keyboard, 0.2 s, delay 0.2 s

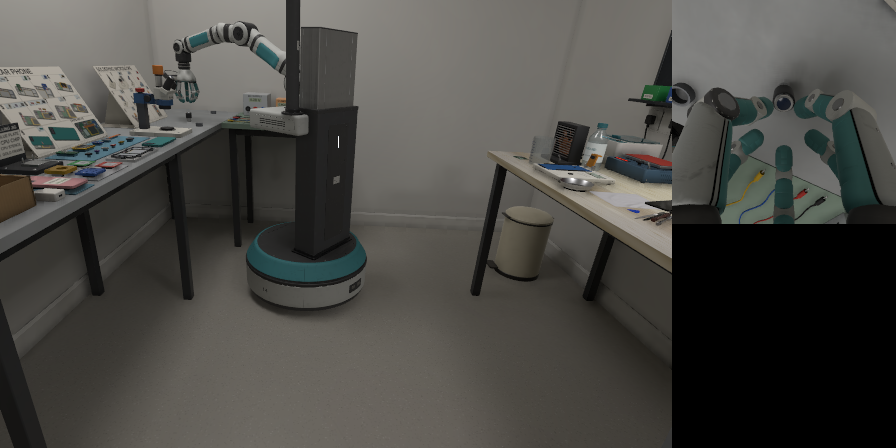R -774 223 2183, 0 100 0, 34 0 94, 42, tips 0 -30 147, 27 -9 147, 17 23 146, -17 23 147, -28 -9 147. Base. Camera 1097, 2 38 93, 100 -5 0

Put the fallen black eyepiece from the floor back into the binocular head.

> d1 f11
